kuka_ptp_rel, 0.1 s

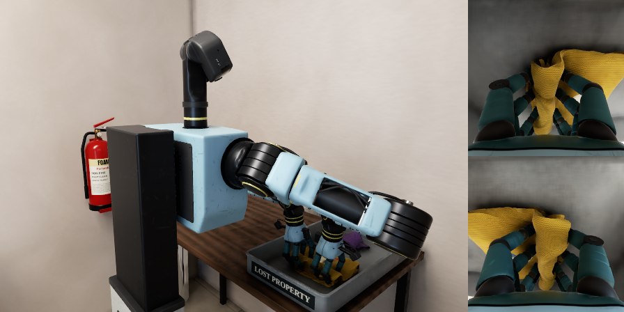R joints 52 63 -80 121 61 -68 -121, 391 -196 27, 11 14 -98, -99 -1 -12, 26, tips 18 -22 131, 19 21 131, -19 21 131, -19 -20 131. L joints 60 5 -90 89 -125 79 85, 390 -97 26, 11 -14 -98, 99 0 11, 26, tips 18 22 131, 19 -20 131, -19 -21 131, -19 21 131. Torso joints 741. Base. Camera -400 -703 562, 63 76 -18, 77 -64 0

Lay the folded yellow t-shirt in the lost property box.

R: GRIP(50.6)
R: SET_thumb({thumb_x 0.0, thumb_y -2.9, thumb_z -0.6})
L: PTP_REL {A1 0.05, A2 -0.09, A3 0.06, A4 -0.28, A5 0.08, A6 -0.06, A7 -0.20}
L: GRIP(52.1)
L: SET_thumb({thumb_x 0.0, thumb_y 2.1, thumb_z 0.5})
L: SET_index({index_x 0.0, index_y -2.4, index_z -0.6})
